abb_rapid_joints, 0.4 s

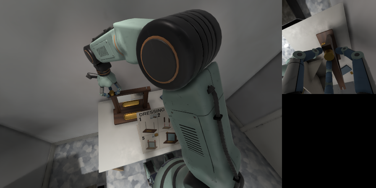R joints -27 24 88 -5 60 83, 462 237 269, 0 0 -100, 59 -80 0, 40, tips 0 -28 146, 24 14 146, -24 14 146. Torso joints 258. Base. Camera 45 188 758, 58 -18 -80, -30 -96 0
MoveAbsJ [-27.3,23.8,88.5,-4.7,60.2,82.9], vmax, fine, tool0;
g_MoveTo 39.9;
Set_thumb [0.0,-27.8,146.0];
Set_index [24.3,14.2,146.1];
Set_middle [-24.2,14.1,146.2];
Set_torso [258.1];
Set_base [0.0,0.0,0.0];

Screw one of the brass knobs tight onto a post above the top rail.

MoveAbsJ [-27.3,23.6,88.8,-4.9,59.9,30.7], vmax, fine, tool0;
g_MoveTo 39.6;
Set_thumb [0.0,-27.9,146.0];
Set_index [24.9,14.5,146.1];
Set_middle [-23.4,13.8,146.3];
